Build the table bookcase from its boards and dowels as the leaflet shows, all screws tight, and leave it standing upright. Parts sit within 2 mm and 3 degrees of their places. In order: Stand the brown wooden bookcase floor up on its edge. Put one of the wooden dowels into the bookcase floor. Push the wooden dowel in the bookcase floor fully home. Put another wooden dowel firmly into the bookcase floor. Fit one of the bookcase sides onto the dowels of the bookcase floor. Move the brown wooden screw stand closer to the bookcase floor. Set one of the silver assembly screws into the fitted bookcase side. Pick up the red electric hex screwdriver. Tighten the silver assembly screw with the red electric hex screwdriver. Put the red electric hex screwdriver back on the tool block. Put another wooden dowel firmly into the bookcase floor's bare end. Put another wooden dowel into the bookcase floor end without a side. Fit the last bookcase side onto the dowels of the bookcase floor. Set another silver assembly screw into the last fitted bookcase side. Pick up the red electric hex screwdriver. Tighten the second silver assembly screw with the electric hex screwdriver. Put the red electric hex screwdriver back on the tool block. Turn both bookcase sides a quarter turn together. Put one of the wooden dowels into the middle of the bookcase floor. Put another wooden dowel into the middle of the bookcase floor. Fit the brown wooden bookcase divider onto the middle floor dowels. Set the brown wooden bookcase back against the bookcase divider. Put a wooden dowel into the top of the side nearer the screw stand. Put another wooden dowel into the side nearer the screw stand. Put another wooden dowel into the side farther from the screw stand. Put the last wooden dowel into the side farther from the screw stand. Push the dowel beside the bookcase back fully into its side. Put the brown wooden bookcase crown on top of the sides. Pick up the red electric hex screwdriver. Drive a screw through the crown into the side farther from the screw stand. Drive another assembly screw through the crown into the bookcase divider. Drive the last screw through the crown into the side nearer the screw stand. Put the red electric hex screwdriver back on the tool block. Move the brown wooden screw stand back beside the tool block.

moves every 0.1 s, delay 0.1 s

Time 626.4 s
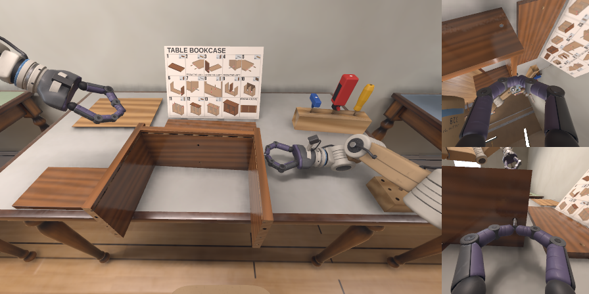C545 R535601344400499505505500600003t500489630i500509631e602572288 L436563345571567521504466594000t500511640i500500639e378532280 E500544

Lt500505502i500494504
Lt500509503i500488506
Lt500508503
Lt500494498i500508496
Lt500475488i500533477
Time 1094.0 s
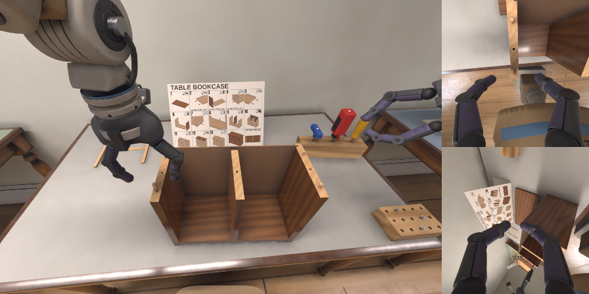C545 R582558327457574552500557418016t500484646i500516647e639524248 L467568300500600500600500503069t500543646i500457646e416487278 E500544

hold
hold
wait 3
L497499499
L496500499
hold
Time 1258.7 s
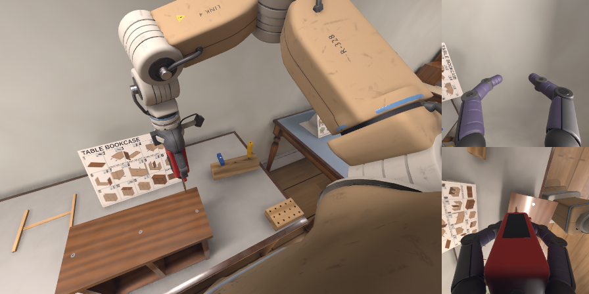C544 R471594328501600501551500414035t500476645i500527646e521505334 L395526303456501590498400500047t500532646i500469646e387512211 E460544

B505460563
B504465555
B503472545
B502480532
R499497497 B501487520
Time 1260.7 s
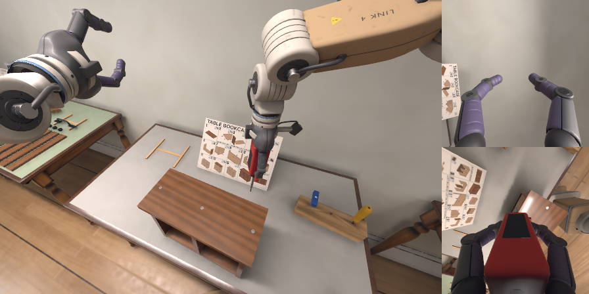C545 R531594327501600500494500400035t500476645i500527646e576505302 L454526349513501599498400501047t500532646i500469646e395511280 E494544

hold
hold
hold
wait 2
R510503498500502500500
R522509498500503500500
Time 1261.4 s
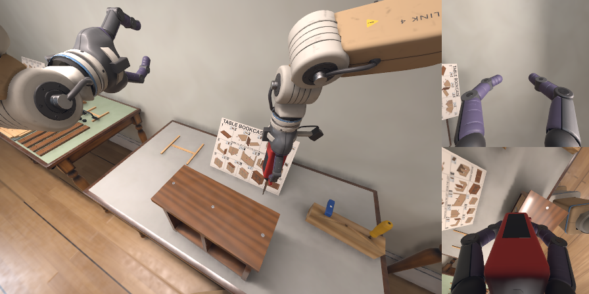C545 R535594326501600500490500401035t500476645i500527646e580505299 L459526351517501599499400501047t500532646i500469646e397511284 E496544

R536516497500505500500
R544519498500507500500
R548521498500508500500
R549522497500508500500
R548522497501508500500
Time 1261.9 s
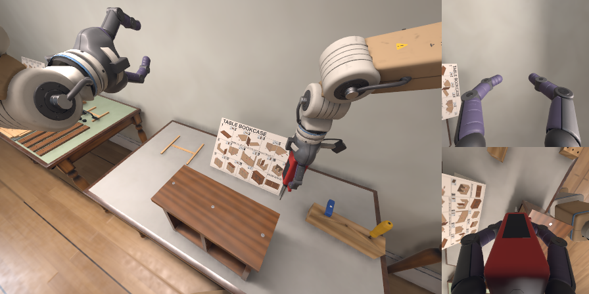C545 R556605325501600500478500402035t500476645i500527646e598512297 L459526351517501599499400501047t500532646i500469646e396511284 E496544

R547522497500508500500
R547522497500507499500
R547522498500507499500e530523488
R547522498501508500500e531527485
R547521497501508500500e527524484
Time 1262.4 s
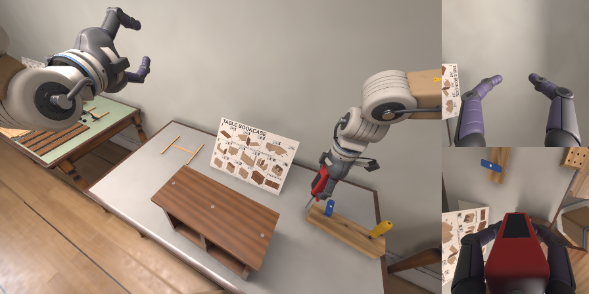C545 R582618325501600500465500406035t500476645i500527646e617524290 L459526351517501599499400501047t500532646i500469646e396511284 E496544

R546521497500507499500e521523486
R546521498500507499500e517522487
R547522498501508499500e517522485
R546520498501508500500e514520486
R547521497501508500500
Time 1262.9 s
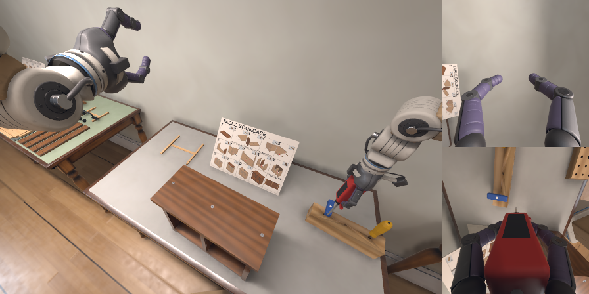C545 R607632324501600500452500412035t500476645i500527646e627536281 L459526351517501599499400501047t500532646i500469646e396511284 E496544

R546521498501508499500
R541519499501507499500
R535517498501506499500
R524518498
R513519499500502499500
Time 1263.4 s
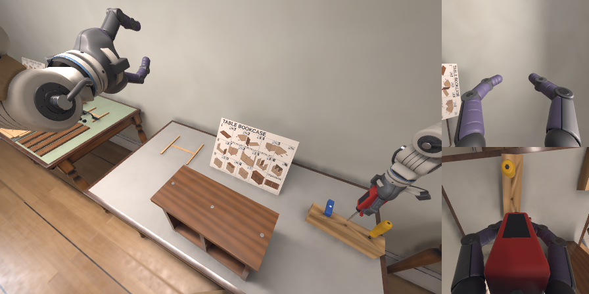C545 R630644324501600500441500419035t500476645i500527646e629543278 L459526351517501599499400501047t500532646i500469646e396512284 E496544

R504516499
R500511499
R498504499501500500500
hold
hold
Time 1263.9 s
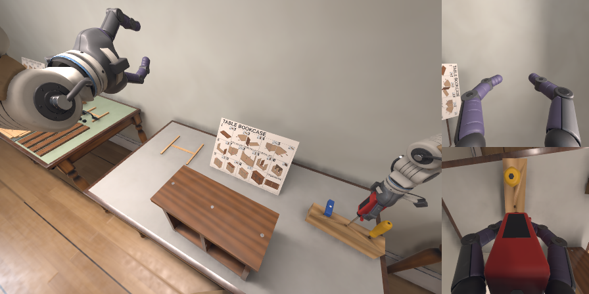C545 R632651324501600500440500420035t500476645i500527646e627547280 L459526351517501599499400501047t500532646i500469646e396512284 E496544

hold
hold
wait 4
R497497499
hold
hold
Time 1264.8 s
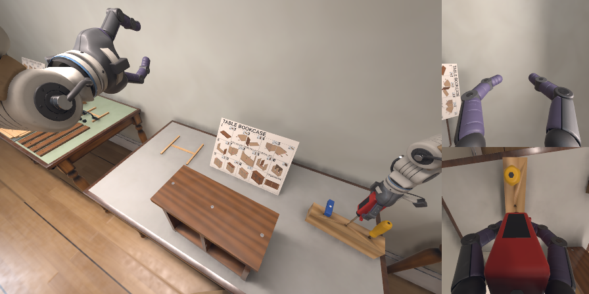C545 R631651324501600500440500420035t500476645i500527646e627547280 L459526351517501599499400501047t500532646i500469646e396512284 E496544

R498497499
hold
hold
R500499499
R501502500500501500500
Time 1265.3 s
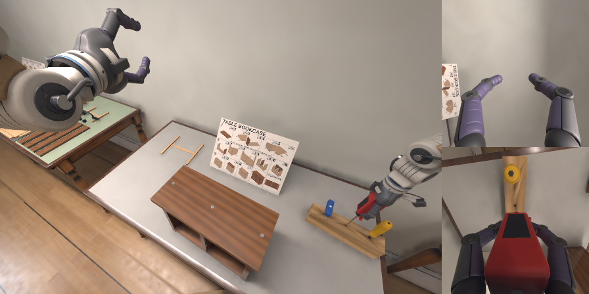C545 R631651325501600500440500420035t500476645i500527646e627547281 L459526351517501599499400501047t500532646i500469646e396512284 E496544

R500505500500502499500
R500505500
R499504500
R499502499
hold
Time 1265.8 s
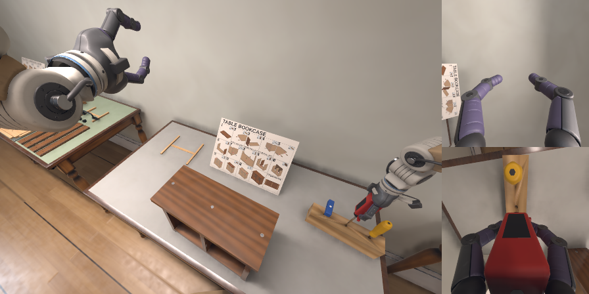C545 R632655325501600500439501421035t500476645i500527646e625549282 L459526351517501599499400501047t500532646i500469646e396512284 E496544

hold
R499498498
R499499498
R499500499
R499501499
R498501498
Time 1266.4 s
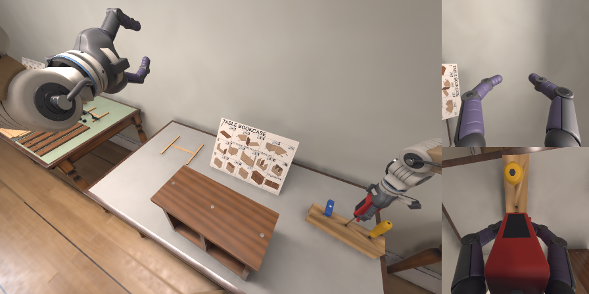C545 R632656325502600500439501421035t500476645i500527646e625550283 L459526351517501599499400501047t500532646i500469646e396512284 E496544

R498501498
R499501499
R499501499
R499500498
R499499498
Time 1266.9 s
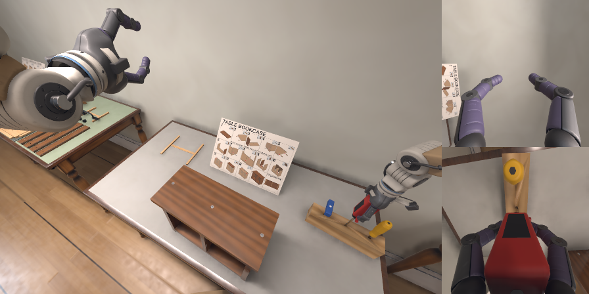C545 R632658325502600500439501421035t500476645i500527646e624552283 L459526351517501599499400501047t500532646i500469646e396512284 E496544

R499498498
hold
hold
R499501498
R499506498
R499511499
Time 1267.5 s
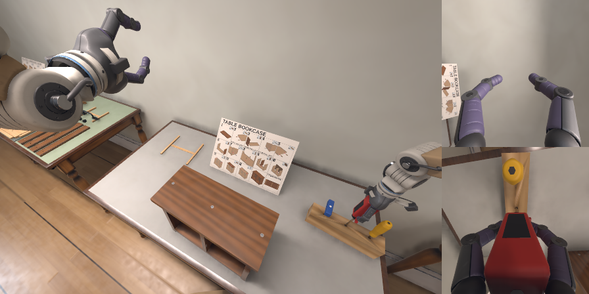C545 R632660325502600500439501421035t500476645i500527646e624553284 L459526351517501599499400501047t500532646i500469646e396512284 E496544

R499513499
R499514499500500500500
R499513498
R499510499500500500500
R498507499
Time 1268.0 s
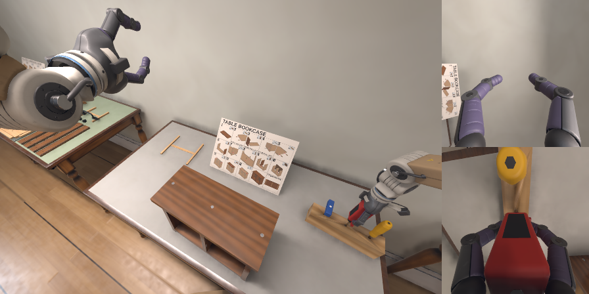C545 R632669325501600499439500421035t500476645i500527646e619560286 L459526351517501599499400501047t500532646i500469646e396512284 E496544

R499504498
R499502498
hold
hold
R499497499
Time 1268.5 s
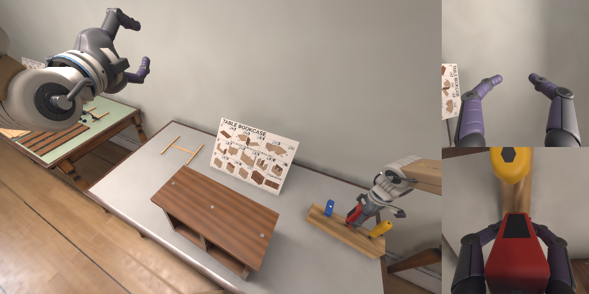C545 R632671325501600499439500421035t500476645i500527646e618562286 L459526351517501599499400501047t500532646i500469646e396512284 E496544

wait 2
R499498498t500531485i500454475
Rt500511496i500482495
Rt500499500i500501500
Rt500497500i500503500
Rt500496500i500505500
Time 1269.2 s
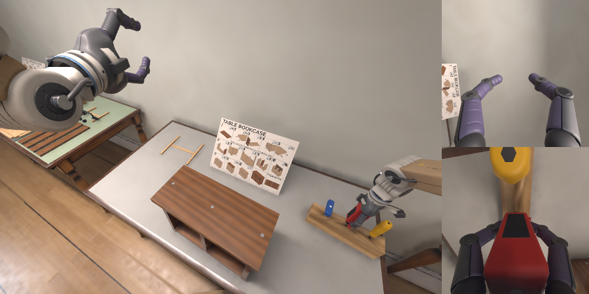C545 R632672325501600499439500421040t500473645i500529646e618562287 L459526351517501599499400501047t500532646i500469646e396512284 E496544

Rt500486500i500513500
Rt500486500i500514500
Rt500491500
Rt500497501i500507500
Rt500500501i500500501
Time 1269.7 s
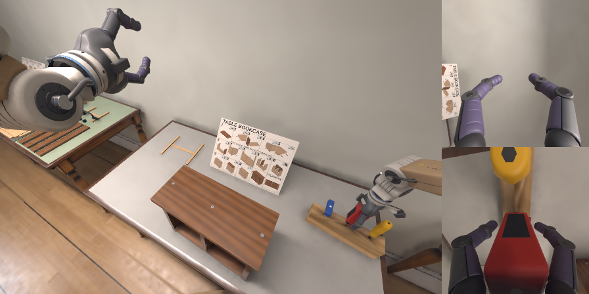C545 R632672325501600499439500421069t500459646i500544646e618562287 L459526351517501599499400501047t500532646i500469646e396512284 E496544

Ri500498500
Ri500497500
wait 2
R498492498i500499500
R498485498
R499478498i500498500
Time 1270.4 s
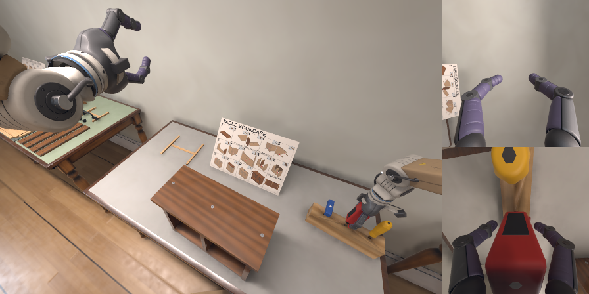C545 R632669325501600499439500421066t500459646i500541646e620560286 L459526351517501599499400501047t500532646i500469646e396512284 E496544

R499473499
R499465499i500499500
R498459498
R498454498
R499453498
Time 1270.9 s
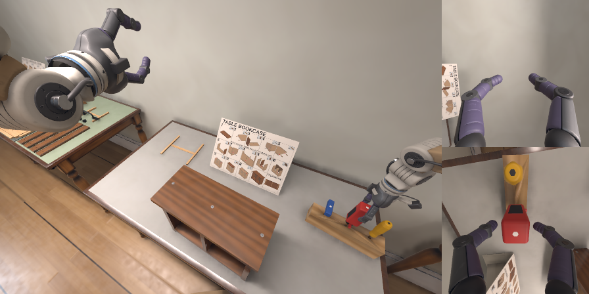C545 R632650325501600500439501421064t500459646i500540646e627547281 L459526351517501599499400501047t500532646i500469646e396512284 E496544

R499461499
R499472499
R498484499
hold
R499498498
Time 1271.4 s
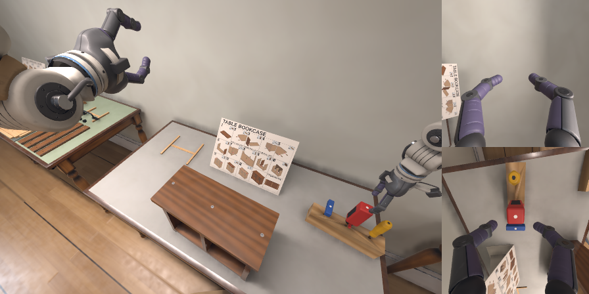C545 R632638325501600499439500421064t500459646i500540646e630541278 L459526351517501599499400501047t500532646i500469646e396512284 E496544

hold
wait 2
B500500498
B500499492
B499499484
B499498474
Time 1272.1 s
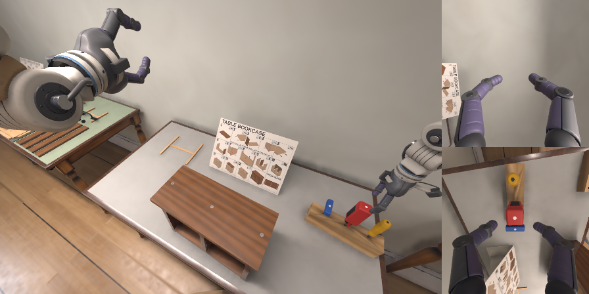C545 R632638325501600499439500421064t500459646i500540646e630541277 L459526351517501599499400501047t500532646i500469646e397512285 E496544

B499498465
B498497457
B498497449
B498496442
B497496436
